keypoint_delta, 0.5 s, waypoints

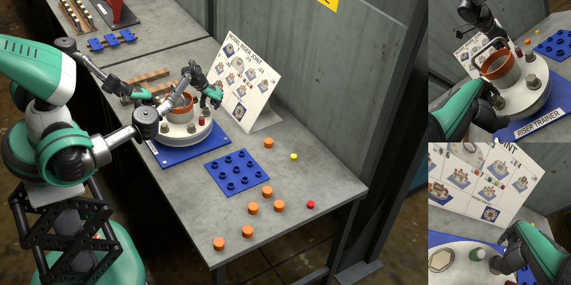R -18 1265 1511, -12 99 -1, 98 12 17, 22, tips 17 18 125, 15 66 125, 7 45 62, -10 43 56, -22 42 51. L -282 1258 1470, 14 99 0, -87 12 -48, 30, tips 15 -19 124, 15 -84 125, 6 -43 74, -10 -40 66, -21 -39 60. Base. Camera 2220, 0 70 72, 100 1 0

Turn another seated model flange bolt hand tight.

R480499502492498500501500502t497501499i500508500m500498509r500497508l501498506 L520501499506498503494500497t500500500i501513500m500500500r500500500l500500500 B500500500
